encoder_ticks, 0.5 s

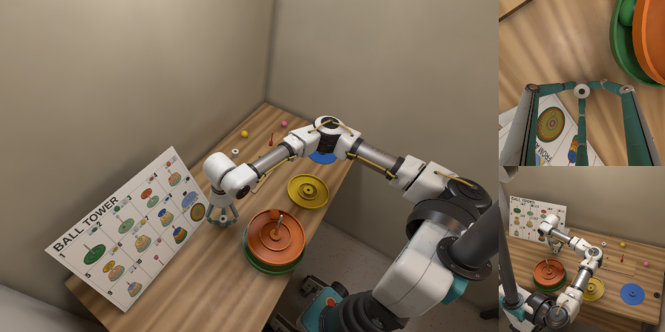R joints 96 -1 -90 88 88 -90 -50, 557 188 26, 0 0 -100, -74 67 0, 25, tips 0 -19 198, 16 10 199, -16 10 199. Torso joints 245. Base. Camera 191 453 862, 45 -47 -76, -68 -73 5
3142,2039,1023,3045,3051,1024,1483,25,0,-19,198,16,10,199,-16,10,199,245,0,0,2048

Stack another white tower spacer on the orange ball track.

3219,2088,1091,3173,3137,963,1567,10,0,-2,193,-7,-4,190,7,-4,189,244,0,0,2048
